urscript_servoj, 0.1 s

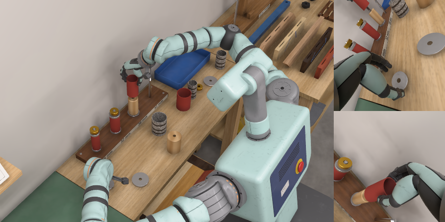R joints 102 53 -64 99 94 -98 91, 618 -89 192, 1 -3 -100, 99 13 0, 36, tips 12 16 104, 18 64 105, 3 64 105. L joints 57 80 -47 121 95 -55 16, 496 212 36, 1 0 -100, -61 79 0, 55, tips 12 -5 104, 18 -73 106, 3 -73 105. Torso joints 132. Base. Camera -168 884 1350, 38 -58 -72, -82 -57 3
servoj([1.7876, 0.9266, -1.1223, 1.7210, 1.6396, -1.7135, 1.5840]) # right
rq_move(141) # right
set_thumb([0.012, 0.016, 0.104]) # right
set_index([0.018, 0.064, 0.105]) # right
set_middle([0.003, 0.064, 0.105]) # right
servoj([0.9895, 1.4010, -0.8195, 2.1050, 1.6553, -0.9674, 0.2810]) # left
rq_move(80) # left
set_thumb([0.012, -0.005, 0.104]) # left
set_index([0.018, -0.073, 0.106]) # left
set_middle([0.003, -0.073, 0.105]) # left
set_torso([0.132])
set_base([0.000, 0.000, 0.0000])

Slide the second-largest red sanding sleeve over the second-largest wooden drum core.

servoj([1.7566, 0.9234, -1.1317, 1.7375, 1.5994, -1.6942, 1.5929]) # right
rq_move(188) # right
set_thumb([0.013, 0.031, 0.100]) # right
set_index([0.017, 0.054, 0.103]) # right
set_middle([0.004, 0.058, 0.104]) # right
rq_move(78) # left
set_base([0.000, 0.000, 0.0002])
